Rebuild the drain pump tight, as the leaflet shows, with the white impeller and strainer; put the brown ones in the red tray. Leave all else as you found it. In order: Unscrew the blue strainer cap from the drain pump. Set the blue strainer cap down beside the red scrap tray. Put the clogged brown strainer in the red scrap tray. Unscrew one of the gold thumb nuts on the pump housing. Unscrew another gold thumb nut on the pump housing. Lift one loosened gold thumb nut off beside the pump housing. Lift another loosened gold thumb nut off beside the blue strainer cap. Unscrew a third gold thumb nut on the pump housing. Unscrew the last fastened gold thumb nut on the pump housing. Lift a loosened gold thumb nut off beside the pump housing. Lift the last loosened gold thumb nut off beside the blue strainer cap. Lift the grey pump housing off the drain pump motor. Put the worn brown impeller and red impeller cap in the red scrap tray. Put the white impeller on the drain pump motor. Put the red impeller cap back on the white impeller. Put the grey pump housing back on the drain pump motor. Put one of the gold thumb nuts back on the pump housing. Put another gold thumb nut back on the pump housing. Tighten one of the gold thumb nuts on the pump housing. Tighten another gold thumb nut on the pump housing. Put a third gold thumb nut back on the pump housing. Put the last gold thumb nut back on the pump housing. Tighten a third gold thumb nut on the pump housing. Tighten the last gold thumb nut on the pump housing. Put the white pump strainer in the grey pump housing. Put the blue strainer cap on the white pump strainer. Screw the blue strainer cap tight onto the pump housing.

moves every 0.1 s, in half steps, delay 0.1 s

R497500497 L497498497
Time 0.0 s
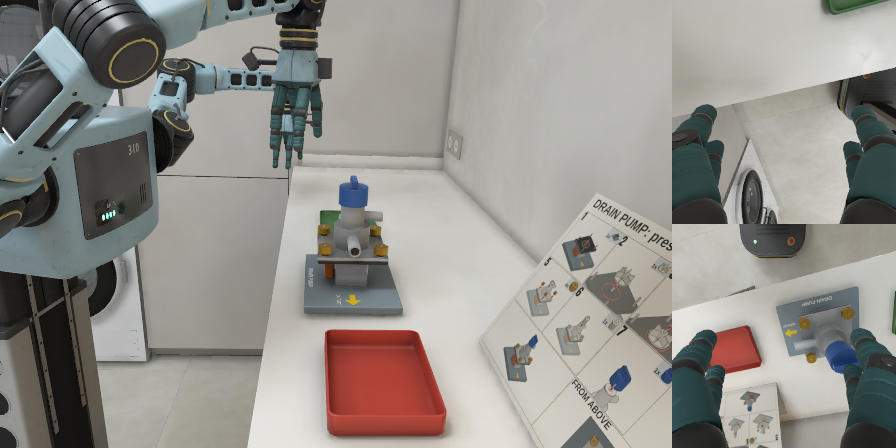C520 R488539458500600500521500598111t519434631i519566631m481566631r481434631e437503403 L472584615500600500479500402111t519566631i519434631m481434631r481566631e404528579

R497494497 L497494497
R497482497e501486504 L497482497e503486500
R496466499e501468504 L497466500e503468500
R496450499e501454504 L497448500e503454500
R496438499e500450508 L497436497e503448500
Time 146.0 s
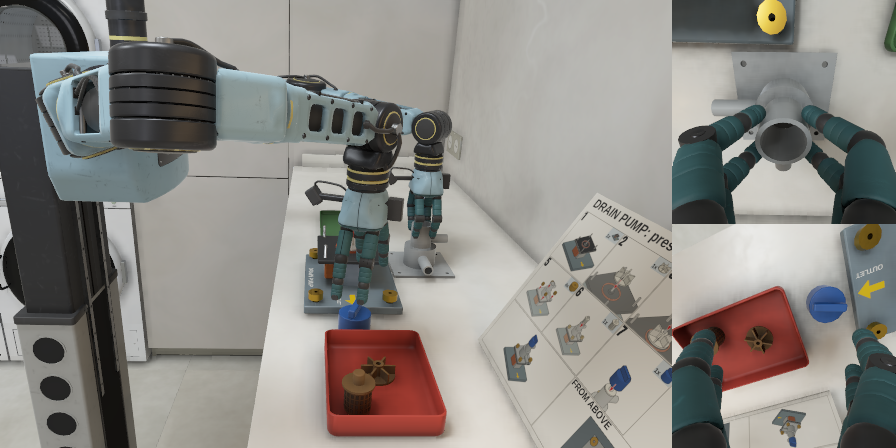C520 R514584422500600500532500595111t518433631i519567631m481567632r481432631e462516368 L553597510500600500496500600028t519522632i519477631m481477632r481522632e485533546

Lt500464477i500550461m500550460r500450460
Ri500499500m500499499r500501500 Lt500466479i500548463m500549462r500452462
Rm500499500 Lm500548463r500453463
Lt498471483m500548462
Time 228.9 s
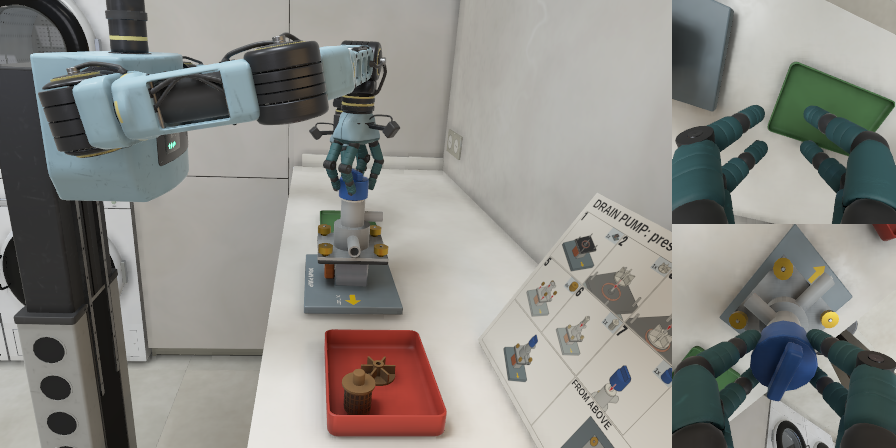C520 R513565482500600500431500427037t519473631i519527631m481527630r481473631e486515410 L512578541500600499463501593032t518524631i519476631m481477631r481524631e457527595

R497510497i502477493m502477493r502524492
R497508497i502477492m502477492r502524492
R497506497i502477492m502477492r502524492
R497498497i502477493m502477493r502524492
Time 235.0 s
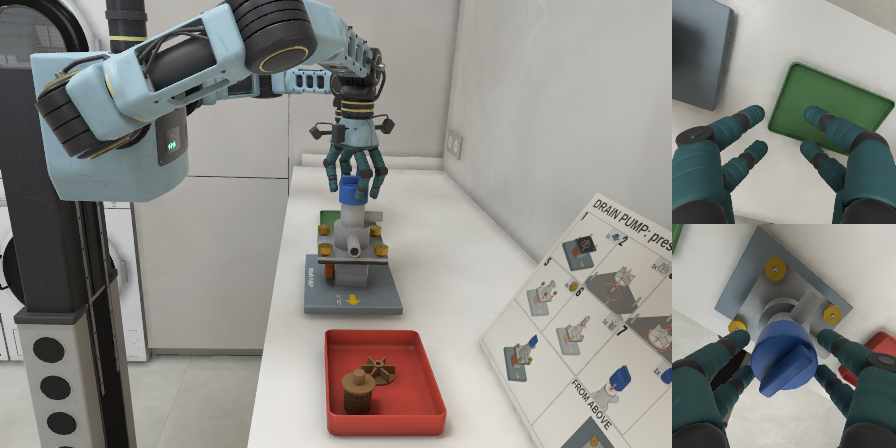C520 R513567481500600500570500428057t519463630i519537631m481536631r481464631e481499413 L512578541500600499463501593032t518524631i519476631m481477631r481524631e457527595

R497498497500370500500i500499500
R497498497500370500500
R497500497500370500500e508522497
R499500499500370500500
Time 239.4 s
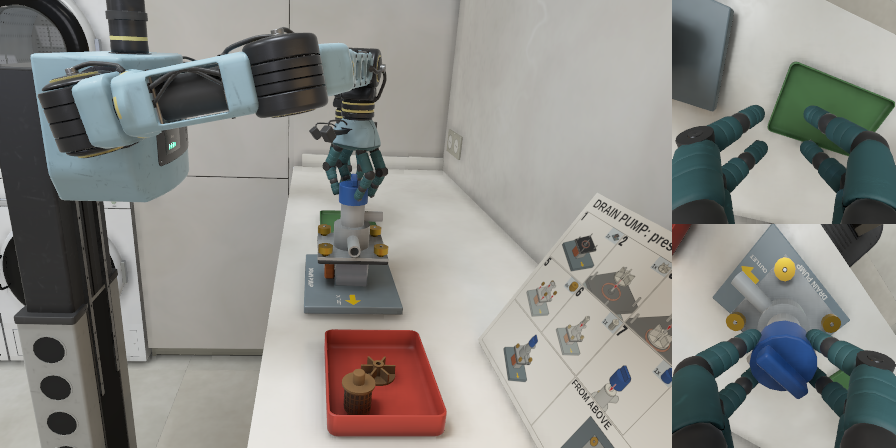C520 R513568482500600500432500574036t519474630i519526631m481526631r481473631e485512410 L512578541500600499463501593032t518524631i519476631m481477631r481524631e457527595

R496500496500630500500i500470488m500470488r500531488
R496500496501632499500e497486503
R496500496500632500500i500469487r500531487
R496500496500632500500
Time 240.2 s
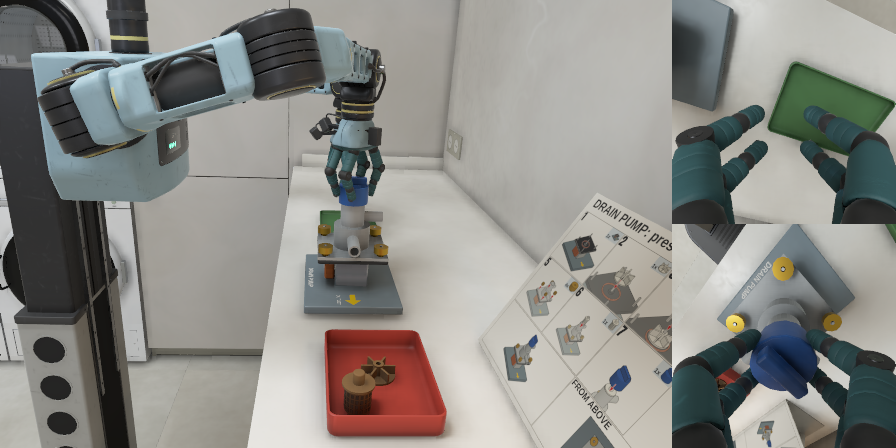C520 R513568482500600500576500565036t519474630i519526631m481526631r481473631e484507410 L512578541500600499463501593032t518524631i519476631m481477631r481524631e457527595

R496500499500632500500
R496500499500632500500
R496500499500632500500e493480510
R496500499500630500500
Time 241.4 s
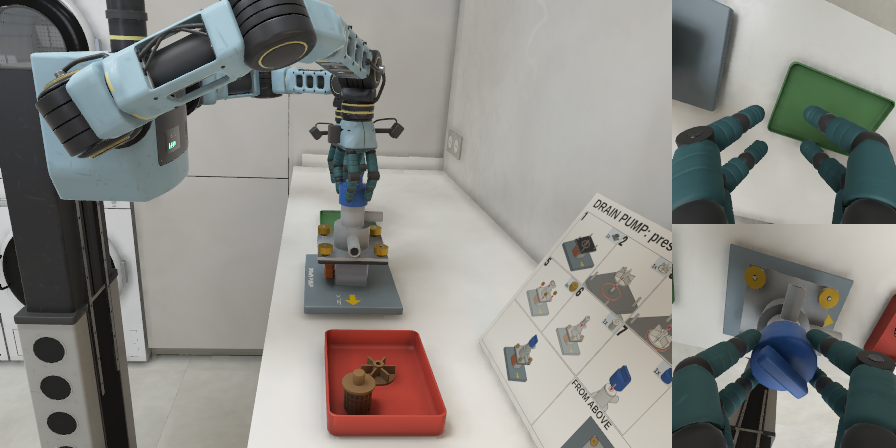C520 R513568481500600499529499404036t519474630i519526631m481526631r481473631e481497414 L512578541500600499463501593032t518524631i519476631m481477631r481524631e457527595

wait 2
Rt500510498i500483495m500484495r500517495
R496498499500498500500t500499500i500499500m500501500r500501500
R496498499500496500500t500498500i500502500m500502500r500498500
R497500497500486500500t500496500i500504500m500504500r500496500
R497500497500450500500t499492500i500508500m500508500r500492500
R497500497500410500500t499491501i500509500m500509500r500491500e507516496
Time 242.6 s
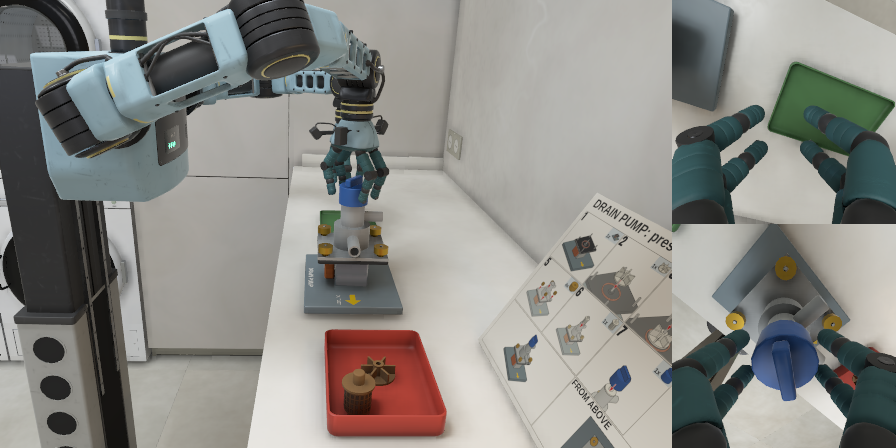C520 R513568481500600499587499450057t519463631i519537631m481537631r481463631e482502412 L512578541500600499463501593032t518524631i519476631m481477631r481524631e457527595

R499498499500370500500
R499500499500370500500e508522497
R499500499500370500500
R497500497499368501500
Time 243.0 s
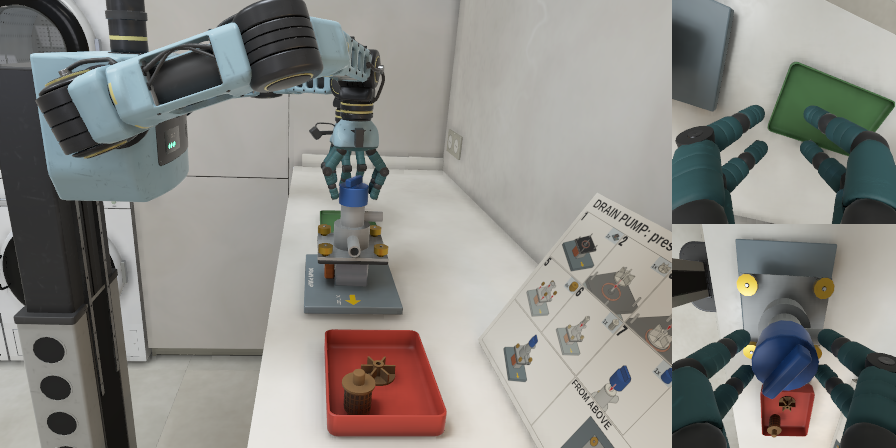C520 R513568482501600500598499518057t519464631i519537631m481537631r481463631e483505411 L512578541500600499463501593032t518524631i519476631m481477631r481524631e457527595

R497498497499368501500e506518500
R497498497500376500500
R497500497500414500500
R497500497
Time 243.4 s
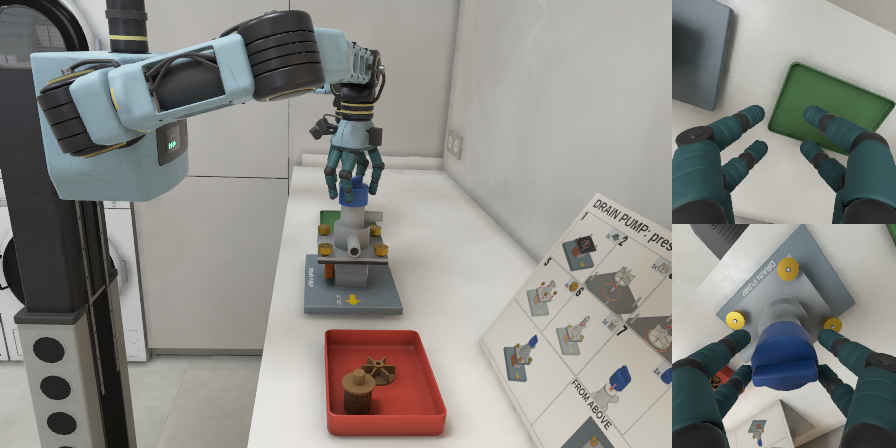C520 R513568481500600500556500583057t519464631i519537631m481537631r481463631e484508410 L512578541500600499463501593032t518524631i519476631m481477631r481524631e457527595

hold
R499498499500498500500
hold
hold
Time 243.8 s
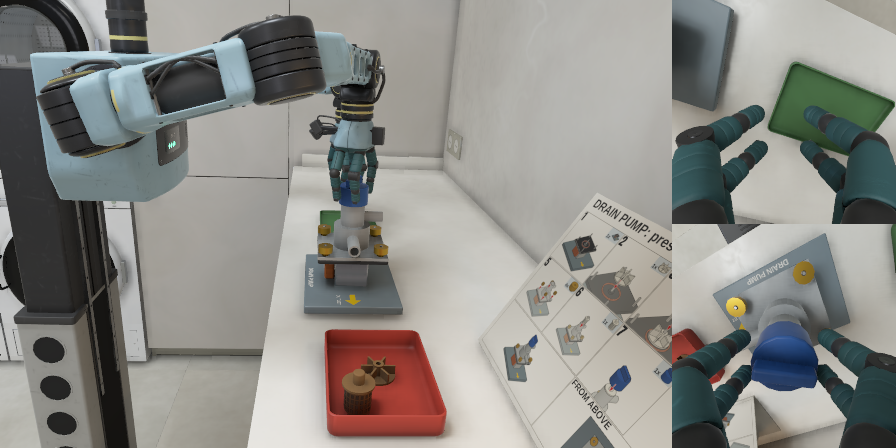C520 R513568482500600500539500592057t519464631i519537631m481537631r481463631e485509410 L512578541500600499463501593032t518524631i519476631m481477631r481524631e457527595

Rt500506500i500494500m500494500r500506500
Rt500503500i500498500m500498500r500502500
Rt500513498i500480497m500480497r500520497
Rt500504500i500496500m500496500r500504500
R497500497501502501500t500504500i500496500m500496500r500504500
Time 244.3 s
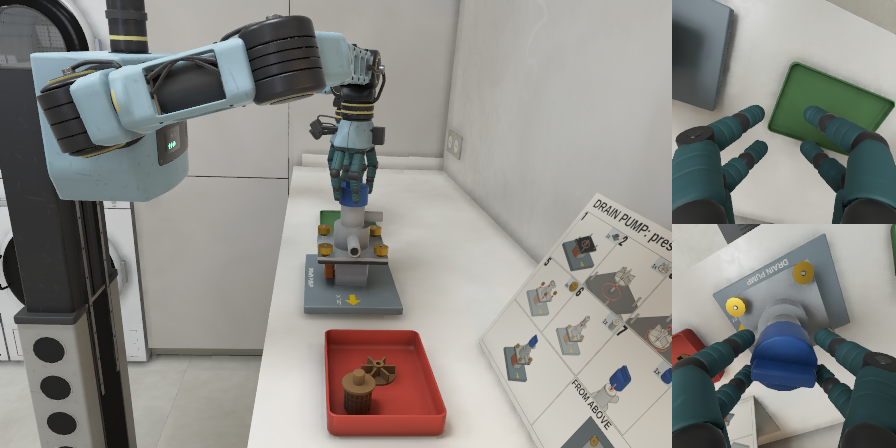C520 R513568482500600500539500592046t519469631i519532631m481531631r481469631e485509410 L512578541500600499463501593032t518524631i519476631m481477631r481524631e457527595

R497500497501510501500t500514497i500479494m500479494r500522494
R497500497500548500500t500531487i500455477m500454477r500546476
R497500497500590500500t500542474i500443453m500442453r500557453e496486504
R497500497500618500500t499539477i500445456m500444456r500555456
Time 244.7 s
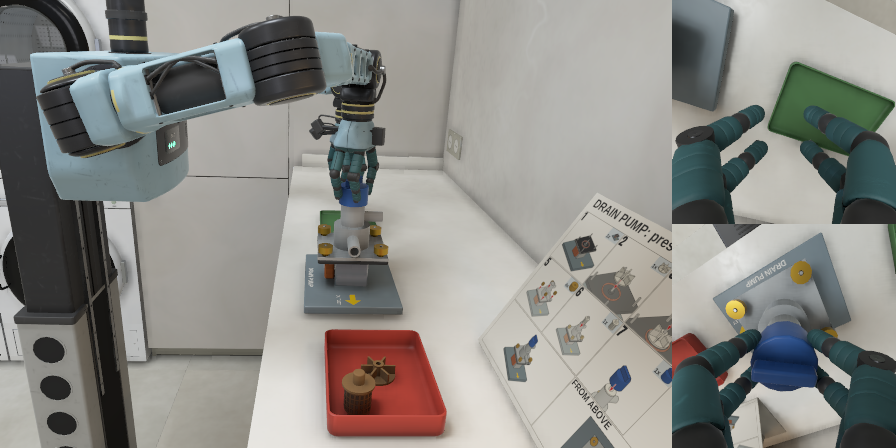C520 R513568481500600500548500588037t519474630i519527630m481527630r481473631e485509410 L512578541500600499463501593032t518524631i519476631m481477631r481524631e457527595

R497498497500628500500t499536481i500447461m500447461r500553461
R497498497500630500500t498533483i500448464m500448464r500552464e494482506
R497498497500632500500t498532484i500449466m500449465r500550465
R497498497500632500500t498532485i500450467m500450467r500550467e493478507
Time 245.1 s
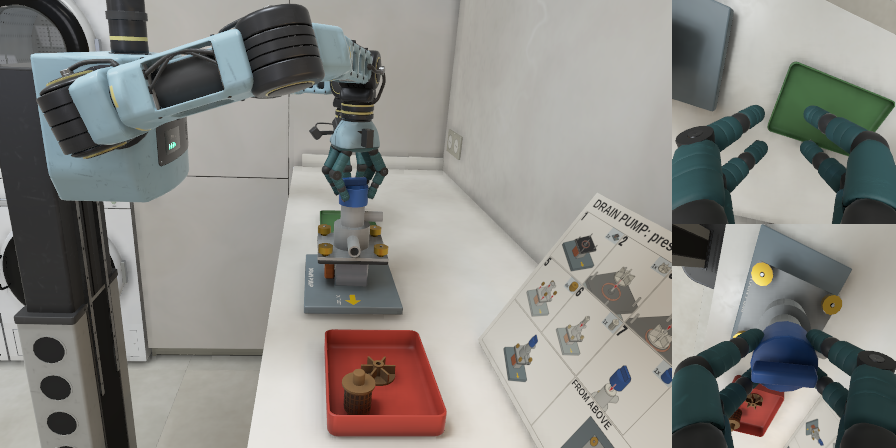C520 R513568482500600500595500532034t520476629i519526630m481527630r481474630e484506411 L512578541500600499463501593032t518524631i519476631m481477631r481524631e457527595

R499498496500632500500t498531485i500451468m500450468r500549468
R499498496500632500500
R497500494501628499500i500451469m500451469e493480507
R496498496501606499500t499531486m500451468
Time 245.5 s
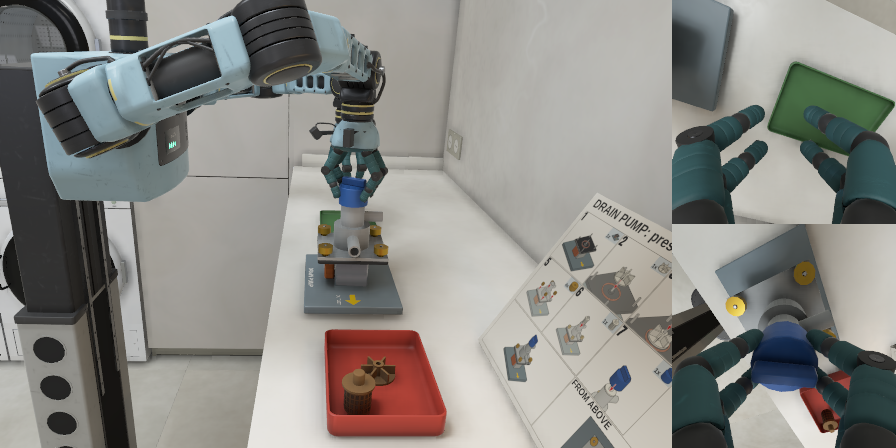C520 R513569482500600499589500454034t520476629i519526630m481527630r481474630e483502412 L512578541500600499463501593032t518524631i519476631m481477631r481524631e457527595

R496498496501578499500
R496498496501546501500
hold
Rr500548469
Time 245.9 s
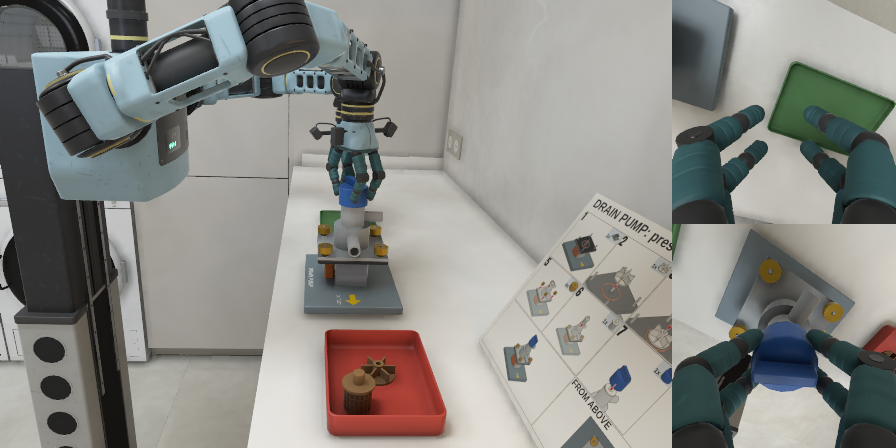C520 R513569482500600500553500415034t520476629i519526630m481527630r481474630e481499413 L512578541500600499463501593032t518524631i519476631m481477631r481524631e457527595

hold
Rt498530486i501452470m501451469
R496498496500502500500
R496498496500508500500
R496498496500514500500i501451469m501451468r501548469
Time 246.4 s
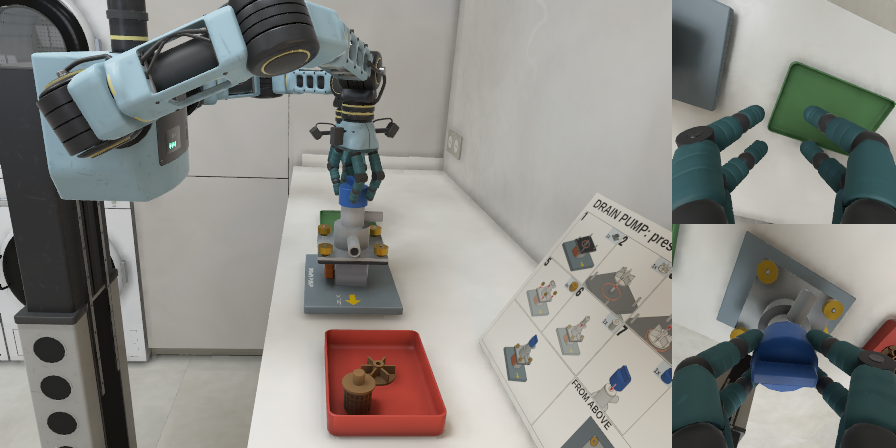C520 R513569482500600500550500414034t520476629i519526630m481527630r481474630e481499413 L512578541500600499463501593032t518524631i519476631m481477631r481524631e457527595

R496498496501514499500
hold
hold
hold
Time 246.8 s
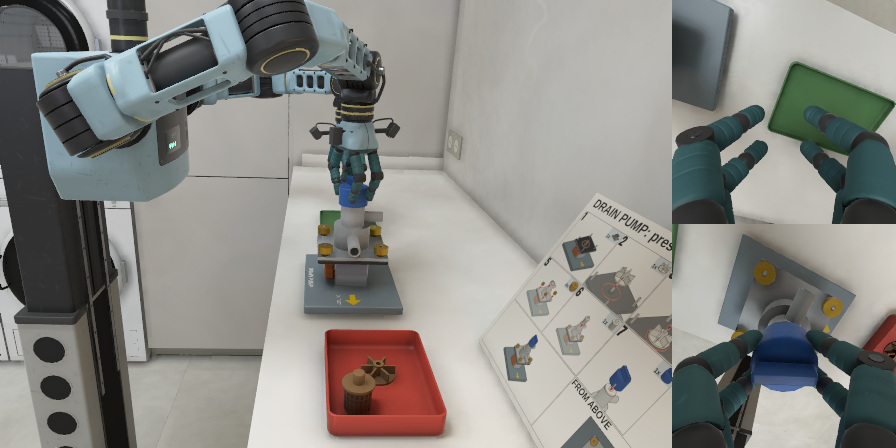C520 R513569482500600500546500411035t519475629i519526630m481527630r481474630e481499413 L512578541500600499463501593032t518524631i519476631m481477631r481524631e457527595

R496498496500502500500t500524491i501461480m501460480r501539480
Rt500509498i500485496m500485496r500515496
R496498496500502500500t500499500i500501500m500501500r500499500
Rt499497500i500503500m500503500r500497500
Rt499496500i500505500m500505500r500495500
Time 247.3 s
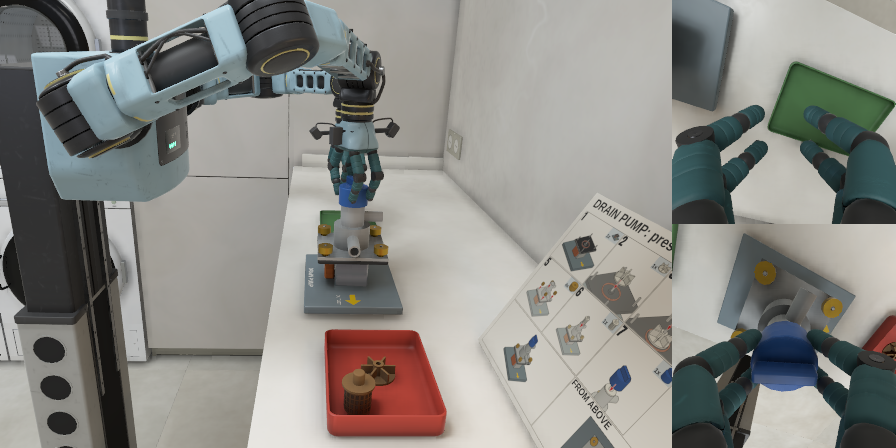C520 R513569482500600500547500412038t519474630i519527631m481528631r481473631e481499413 L512578541500600499463501593032t518524631i519476631m481477631r481524631e457527595

R497496497t499483501i500517500m500517500r500482500
R497488497t499476500i500523499m500520500r500477499
R499474496500498500500t500481500i500516500m500515500r500484500
R494456486500494500500t500493500i500507500m500507500r500493500e490482490
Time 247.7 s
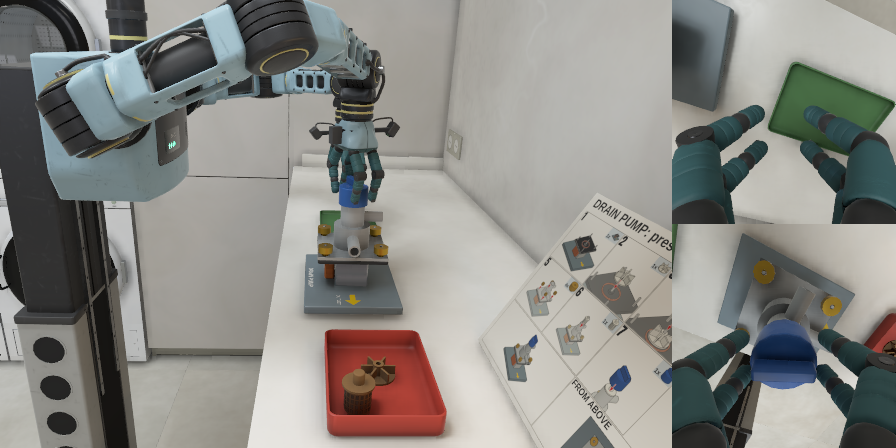C520 R513568481500600500546500411067t518458631i519541631m481541631r481459631e481499413 L511578541500600499463501593032t518524631i519476631m481477631r481524631e457527595

R490442473500488500500t500501501e484476476
R479440447500474500500e476476450
R472444420501460501500e470484424
R464458393500448500500
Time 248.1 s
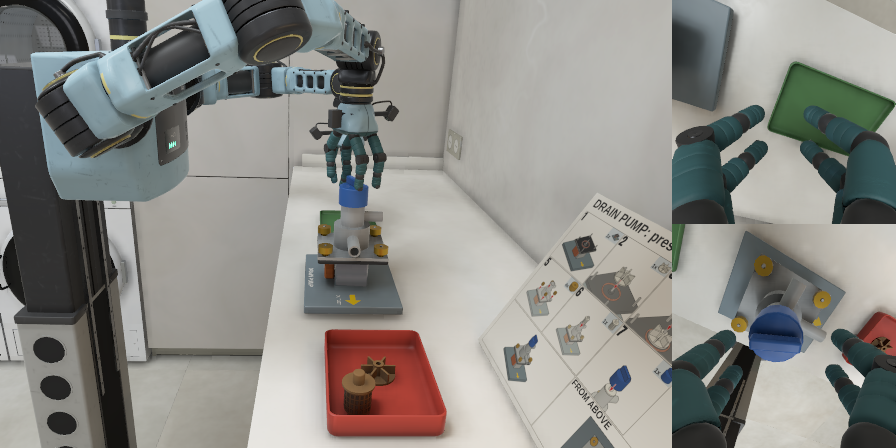C520 R512559477500600500552500415081t518451631i519548631m481548631r481452631e478495408 L512578541500600499463501593032t518524631i519476631m481477631r481524631e457527595

R460472378500440500500
R457480369499436501500
R457484369499434501500
R460486378499436501500e437528401
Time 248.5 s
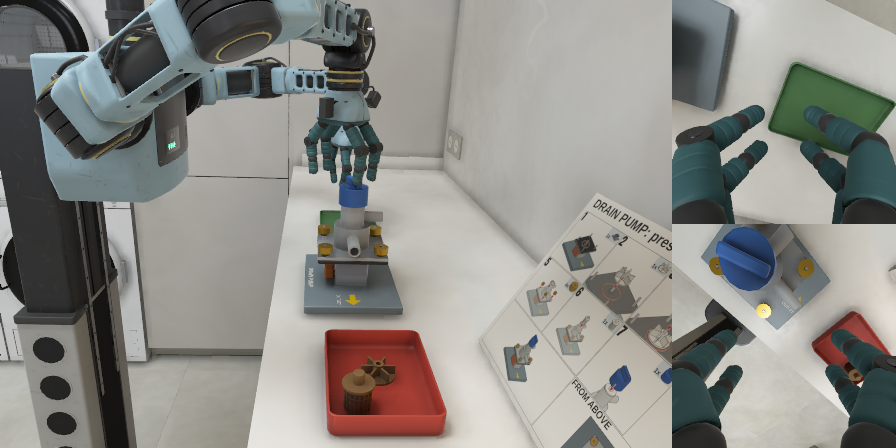C520 R505553458501600501578500437080t518452631i519548631m481548631r481452631e471496388 L512578540500600499463501593032t518524631i519476631m481477631r481524631e457527595

R463488389499442501500
R470490413497454503500
R478494440496468501500
R488496466497482500500
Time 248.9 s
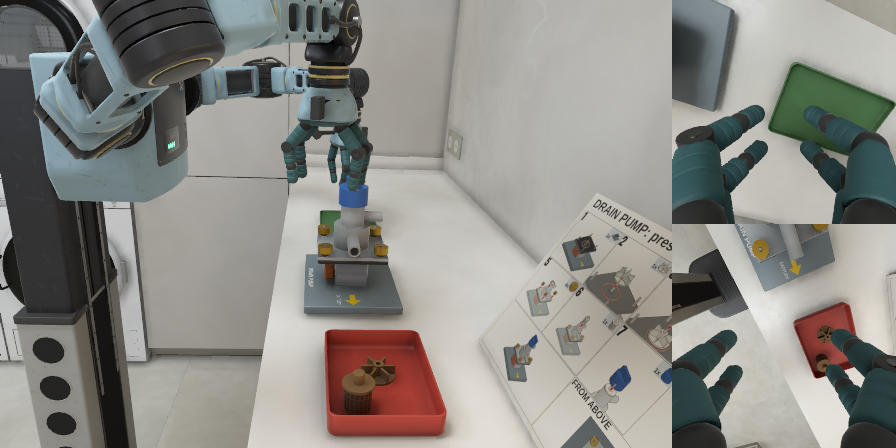C520 R499551438501600501595500468080t518452631i519548631m481548631r481452631e460501372 L511578540500600499463501593032t518524631i519476631m481477631r481524631e457527595

hold
hold
hold
R497500500499500501500
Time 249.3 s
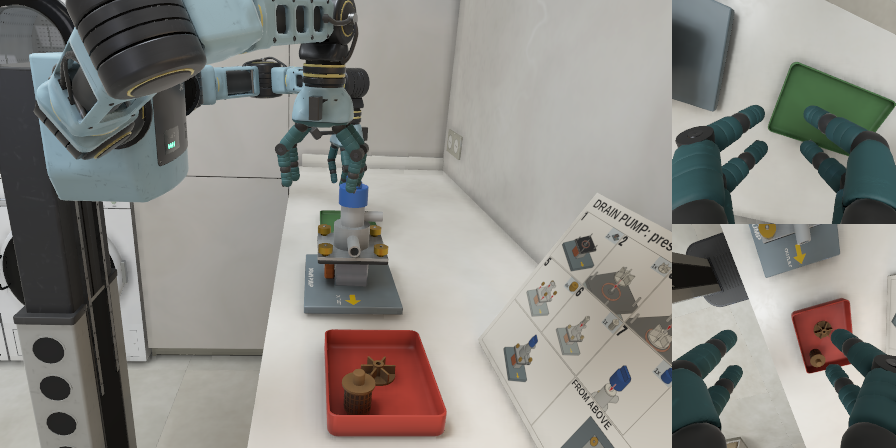C520 R498550434501600500597500476080t518452631i519548631m481548631r481452631e457503369 L512578540500600499463500593032t518524631i519476631m481477631r481524631e457527595

hold
hold
hold
hold
hold
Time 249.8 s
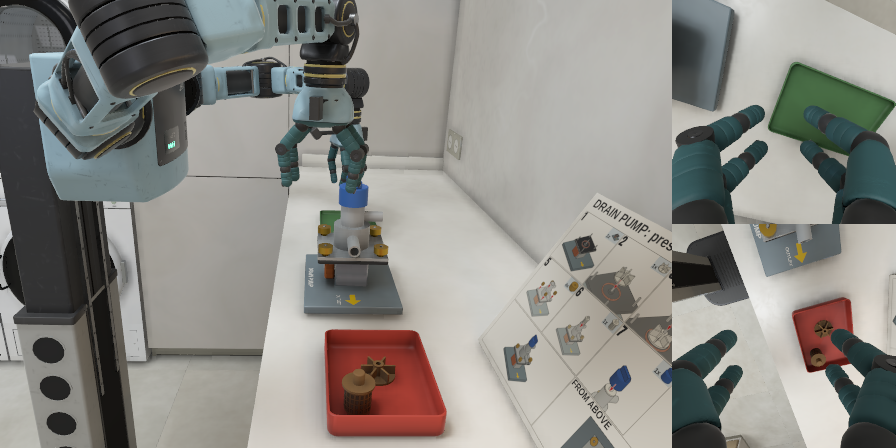C520 R498550434500600500597500476080t518452631i519548631m481548631r481452631e457503369 L512578540500600500463500593032t518524631i519476631m481477631r481524631e457527595

R496498501
hold
hold
hold
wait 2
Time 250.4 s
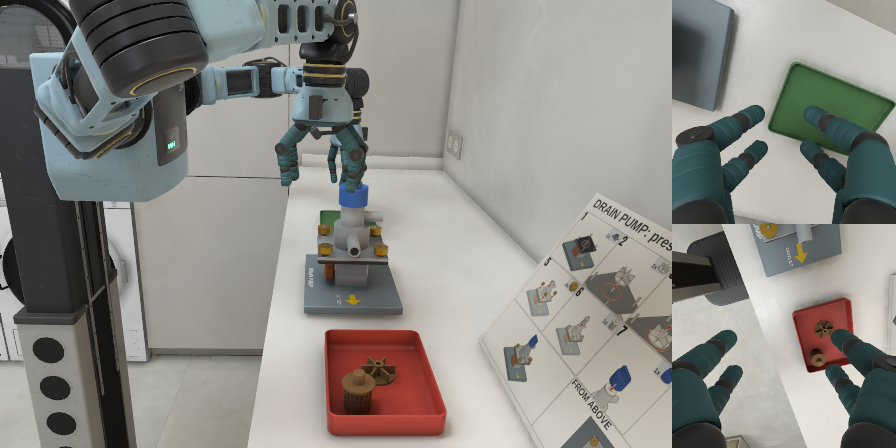C520 R498550434500600500597500476080t518452631i519548631m481548631r481452631e458502369 L512578540500600500463500593032t518524631i519476631m481477631r481524631e457527595

hold
hold
hold
hold
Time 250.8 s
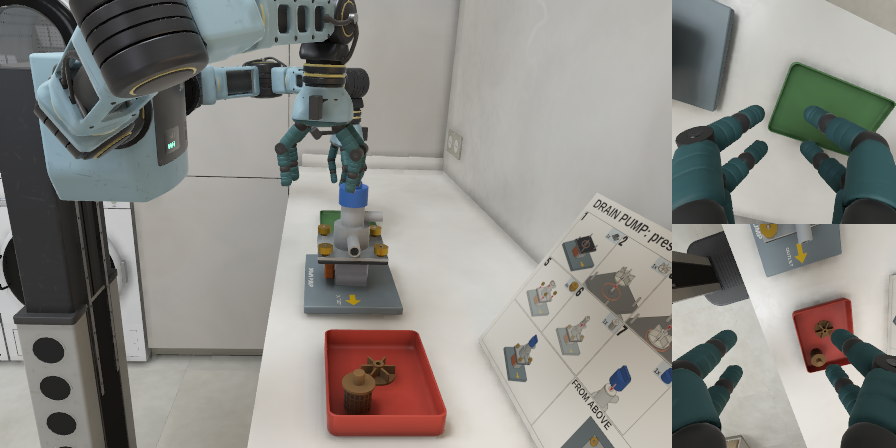C520 R498550434500600500597500476080t518452631i519548631m481548631r481452631e458502369 L512578540500600500463500593032t518524631i519476631m481477631r481524631e457527595

done
